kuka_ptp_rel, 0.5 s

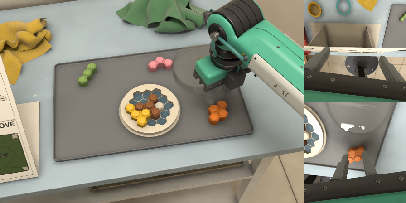R joints 74 51 -72 90 -100 95 11, 638 -337 65, 0 1 -100, 45 -89 0, 31. L joints 113 38 -91 86 108 -105 50, 619 218 333, 0 0 -100, 0 -100 0, 110. Torso joints 555. Camera 202 -207 701, 55 2 -83, -1 -100 -3

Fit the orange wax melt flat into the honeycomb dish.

R: PTP_REL {A1 -1.31, A2 -0.18, A3 -0.48, A4 -0.67, A5 -0.82, A6 -1.59, A7 -0.97}
R: GRIP(56.9)
